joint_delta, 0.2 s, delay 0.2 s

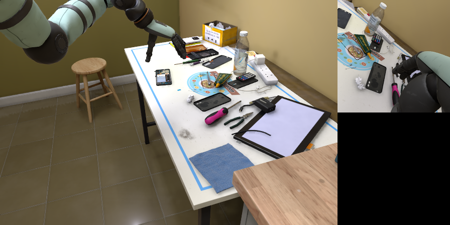R joints -54 26 84 82 -60 -33, 439 338 236, 0 0 -100, 100 0 0, 96, tips 15 -12 123, 26 105 124, 5 106 125, -16 106 122, -40 102 103. Torso joints 500. Camera 229 -483 586, 20 80 -57, 96 -29 -6

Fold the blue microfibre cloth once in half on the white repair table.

R511465539470506507495t500507501i499493501m500493500r501493500l501495503
